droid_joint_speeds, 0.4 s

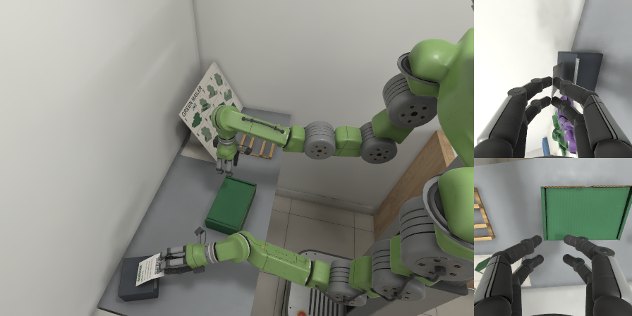R joints -6 8 64 35 51 -137 -29, 576 -146 165, 0 0 -100, 7 100 0, 34, tips 19 -25 146, 18 25 146, -18 24 147, -18 -24 147. L joints -4 -1 10 88 -34 -41 57, 671 254 139, 89 34 -31, -29 -11 -95, 0, tips 19 6 147, 18 -7 148, -18 -10 147, -18 4 147. Torso joints 760. Base. Camera 364 491 1016, 17 -62 -77, -97 -26 -1

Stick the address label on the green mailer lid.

[0.00, -0.01, 0.01, 0.00, 0.00, 0.00, 0.00, 0.73, 0.000, 0.000, 0.000, 0.000, 0.000, 0.000, 0.000, 0.000, 0.000, 0.000, 0.000, 0.000, -0.17, -0.16, -0.01, 0.15, -0.15, 0.01, 0.16, 1.00, 0.000, 0.000, 0.000, 0.000, 0.000, 0.000, 0.000, 0.000, 0.000, 0.000, 0.000, 0.000, 0.000, 0.000, 0.000, 0.000]
